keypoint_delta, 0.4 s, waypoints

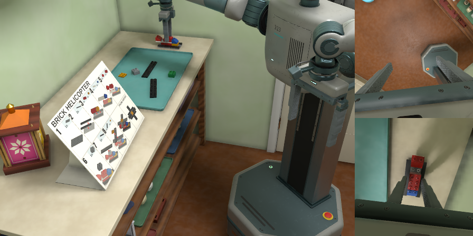R -95 904 1982, 0 100 0, 29 0 96, 42. L 332 651 809, 0 100 0, -51 0 86, 128. Base. Camera 1757, -3 60 80, 100 5 0

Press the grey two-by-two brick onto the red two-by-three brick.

R480472466496500501506500497 L500500500500500500500500500 B500500500
